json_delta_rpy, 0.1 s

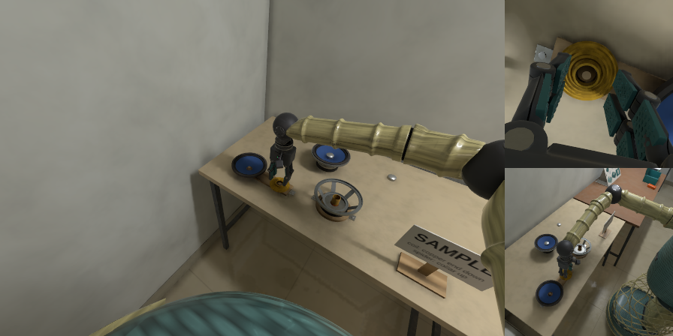R 670 259 60, -1 -1 -100, 0 100 -1, 50. Base. Camera 121 44 650, 62 39 -68, 53 -85 0

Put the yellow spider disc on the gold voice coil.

{"arm": {"position": {"x": 0.1, "y": 0.1, "z": -0.8}}}
